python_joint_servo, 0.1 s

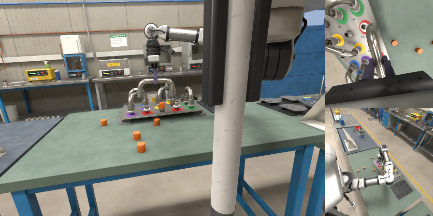R joints 27 99 -79 99 -79 99 -8, 704 202 196, 0 0 -100, -99 15 1, 25. Torso joints 672. Base. Camera -150 311 313, 95 -15 -29, -17 -98 -6
arm.servo_j([0.470, 1.732, -1.385, 1.725, -1.375, 1.724, -0.134])
arm.gripper.move(0.025)
torso.move(0.672)
base.move(0.000, 0.000, 0.000)

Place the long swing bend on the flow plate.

arm.servo_j([0.507, 1.687, -1.416, 1.707, -1.428, 1.705, -0.322])
arm.gripper.move(0.014)
